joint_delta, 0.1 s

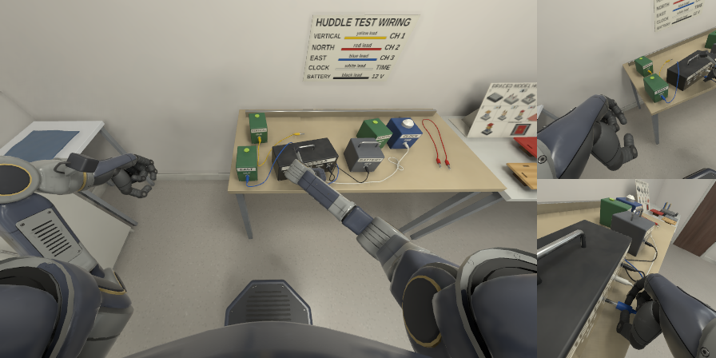R joints 23 39 -68 68 -6 -88 126, 581 -200 34, 34 7 -94, 18 -98 0, 2, tips 19 34 106, 19 57 108, 7 45 62, -10 44 56, -22 42 50. L joints 71 39 -30 124 65 -114 16, 373 298 307, 0 -34 -94, -100 0 0, 9, tips 18 -30 106, 18 -64 108, 6 -43 74, -10 -40 66, -22 -39 60. Torso joints 669. Base. Camera 106 0 700, 58 -1 -81, -2 -100 0

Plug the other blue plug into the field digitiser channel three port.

R495503503494502501500498t501508497i500492496m500500500r500500500l500500500 Li500500500m500500500r500500500l500500499 B500500500
